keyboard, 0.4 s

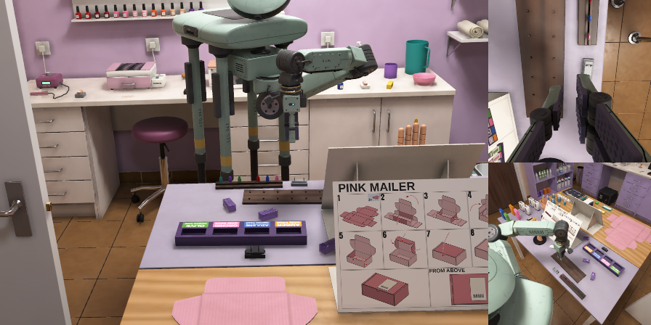R 132 637 1766, 1 100 0, 3 0 100, 14. Base. Camera 830, -1 38 93, 100 4 0

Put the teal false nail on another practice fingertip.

> a88 f25 w16
